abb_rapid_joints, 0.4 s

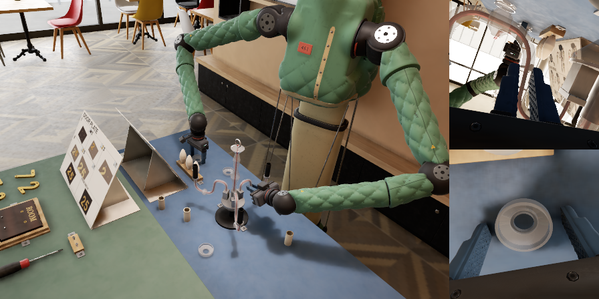R joints 4 71 -52 121 44 -64 63, 404 -414 16, 0 0 -100, -18 -98 0, 78. L joints 47 42 -86 100 -47 46 94, 549 -14 130, -36 -87 -33, 93 -32 -18, 12. Torso joints 900. Base. Camera 1525 493 1028, -69 -46 -55, -58 81 5
T_ROB_R: MoveAbsJ [3.9,70.7,-52.1,121.2,44.1,-64.4,62.5], vmax, fine, tool0;
T_ROB_R: g_MoveTo 77.6;
T_ROB_L: MoveAbsJ [46.8,41.8,-86.3,100.4,-47.4,46.0,94.2], vmax, fine, tool0;
T_ROB_L: g_MoveTo 12.4;
Set_torso [899.9];
Set_base [0.0,0.0,0.0];

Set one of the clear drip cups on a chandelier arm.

T_ROB_R: MoveAbsJ [4.0,70.6,-52.1,121.3,43.8,-64.8,62.7], vmax, fine, tool0;
T_ROB_R: g_MoveTo 15.9;
T_ROB_L: MoveAbsJ [46.9,41.7,-86.5,100.3,-47.4,46.1,94.6], vmax, fine, tool0;
T_ROB_L: g_MoveTo 0.4;
